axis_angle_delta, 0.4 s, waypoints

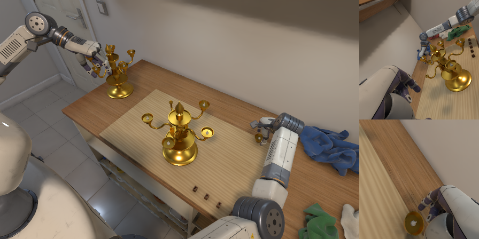R 766 -260 909, 0 0 -100, 86 50 0, 39, tips 15 9 124, 15 83 125, 6 44 74, -10 40 66, -22 39 60. L 453 302 1194, 13 -27 -95, -43 85 -30, 33, tips 15 -14 125, 15 -80 126, 6 -44 74, -10 -40 65, -21 -39 60. Base. Camera 131 -288 1603, 54 40 -74, 59 -81 -1

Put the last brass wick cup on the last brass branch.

right position: 0.0 0.1 -1.1; rotation: 0.84 -0.40 0.37 0.1; gripper: 3.0; thumb: 0.0 0.6 0.0; index: 0.0 -0.8 0.0; middle: 0.0 0.0 -0.1; ring: 0.0 0.0 -0.1; little: 0.0 0.0 -0.1
left position: 0.0 0.0 0.0; thumb: 0.0 0.1 0.0; index: 0.0 0.0 0.0; middle: 0.0 0.0 0.0; ring: 0.0 0.0 0.0; little: 0.0 0.0 -0.1
base: 0.0 0.0 0.0
